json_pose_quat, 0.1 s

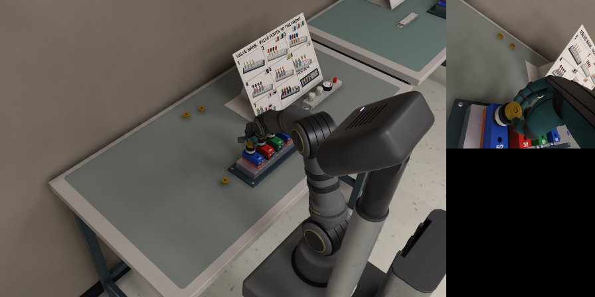R 474 -197 118, 0 -1 -100, 82 -57 0, 22, tips 7 28 101, 20 63 105, 5 63 105. Base. Camera -187 634 1173, 48 -51 -71, -72 -69 0
{"arm": {"position": [0.474, -0.197, 0.118], "rotation": [0.002, 0.886, 0.463, -0.003], "gripper": 0.022, "thumb": [0.007, 0.028, 0.101], "index": [0.020, 0.063, 0.105], "middle": [0.005, 0.063, 0.105]}, "base": [0.000, 0.000, 0.000]}

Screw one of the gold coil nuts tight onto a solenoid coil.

{"arm": {"position": [0.476, -0.196, 0.120], "rotation": [0.003, 0.886, 0.463, -0.002], "gripper": 0.019, "thumb": [0.013, 0.029, 0.101], "index": [0.020, 0.062, 0.105]}}
